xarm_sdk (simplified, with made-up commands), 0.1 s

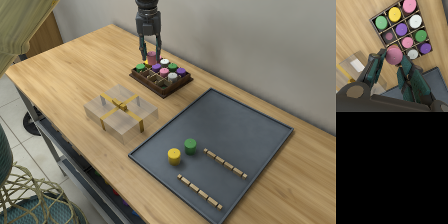R 741 -38 159, 0 0 -100, 80 -60 0, 36. Base. Camera 307 -778 675, 40 60 -69, 81 -58 -3
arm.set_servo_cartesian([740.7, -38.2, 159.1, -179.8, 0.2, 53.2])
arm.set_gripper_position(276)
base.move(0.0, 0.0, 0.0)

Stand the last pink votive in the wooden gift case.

arm.set_servo_cartesian([738.0, -6.7, 136.8, -179.7, -0.1, 53.2])
arm.set_gripper_position(1)
base.move(0.2, 0.1, 0.0)
